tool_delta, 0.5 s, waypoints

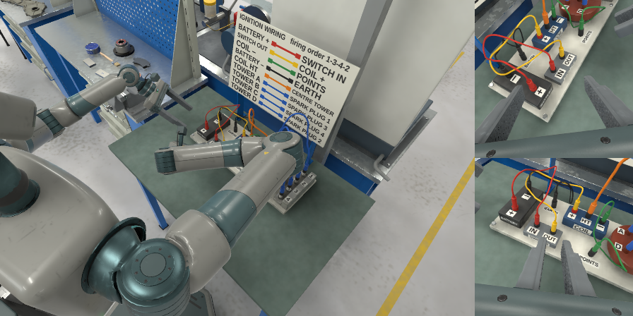R -108 839 688, 35 62 70, 90 -1 -44, 24. L -205 832 846, 71 70 -10, -15 1 -99, 93. Base. Camera 1005, 0 80 61, 100 -1 0

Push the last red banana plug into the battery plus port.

R500644487525494479586 L492600528511504488517 B500500500
